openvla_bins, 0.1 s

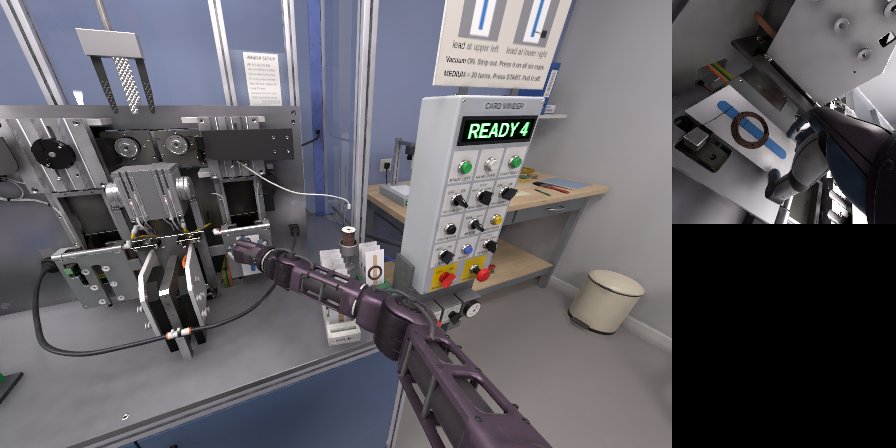R -244 52 660, -27 -42 86, -96 11 -25, 31, tips 12 10 94, 13 69 94, 5 37 53, -8 36 47, -19 35 43. Base. Head -20 26. Camera 497, 0 -90 -44

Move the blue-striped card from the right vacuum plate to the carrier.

129 128 127 128 128 128 51 128 128 128 128 128 128 128 128 128 128 128 128 128 128 128 128 128 128 128 128
